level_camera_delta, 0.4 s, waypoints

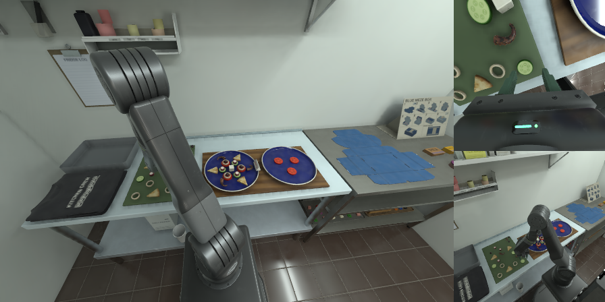R -225 649 453, 1 100 0, 98 -1 -22, 53. Base. Head -7 42. Camera 718, 0 67 74, 100 0 0

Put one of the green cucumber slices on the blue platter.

R489528497500500501500 B500500500 E501500
